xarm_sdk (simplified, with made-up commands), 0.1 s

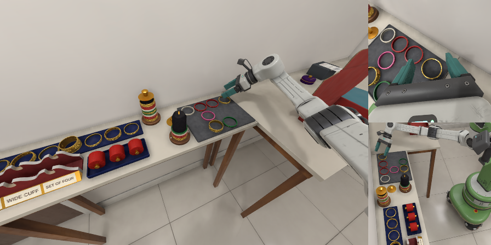R 844 -435 966, 62 35 -70, 49 -87 0, 78. Base. Camera 504 143 1372, 53 -45 -72, -64 -77 0
arm.set_servo_cartesian([843.8, -434.9, 965.8, -179.6, -45.2, 29.1])
arm.set_gripper_position(708)
base.move(0.0, 0.0, 0.0)

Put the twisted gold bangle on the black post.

arm.set_servo_cartesian([841.8, -434.5, 951.4, -179.7, -45.1, 29.1])
base.move(0.0, 0.2, 0.0)
